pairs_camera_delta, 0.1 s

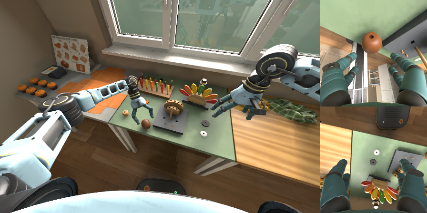R 292 25 442, 0 63 78, -100 -7 6, 112, tips 19 -66 131, 19 66 131, -19 66 131, -19 -66 131. L -94 72 642, 32 90 31, 90 -39 20, 72, tips 19 44 131, 19 -44 131, -19 -44 131, -19 44 131. Base. Camera 637, 0 -63 -78

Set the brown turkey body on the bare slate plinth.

R: position x=+0 y=+0 z=+0 rotation rx=+0.1 ry=+0.0 rz=+0.0 | L: position x=+0 y=+7 z=+9 rotation rx=-0.1 ry=-0.3 rz=-0.4 grip=-7 thumb thumb_x=+0 thumb_y=-5 thumb_z=+0 index index_x=+0 index_y=+5 index_z=+0 middle middle_x=+0 middle_y=+5 middle_z=+0 ring ring_x=+0 ring_y=-5 ring_z=+0
